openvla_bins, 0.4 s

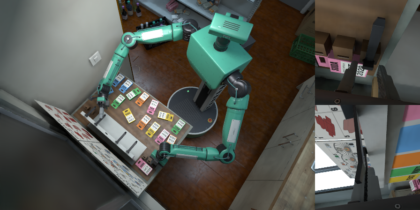R -370 80 1259, 1 93 -37, -2 37 93, 2. L -23 414 1320, -33 67 66, 77 59 -22, 34. Base. Camera 1441, 1 -36 -93

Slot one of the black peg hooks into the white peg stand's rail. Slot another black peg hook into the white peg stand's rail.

128 128 130 128 128 128 1 128 129 130 128 128 128 79 128 128 128
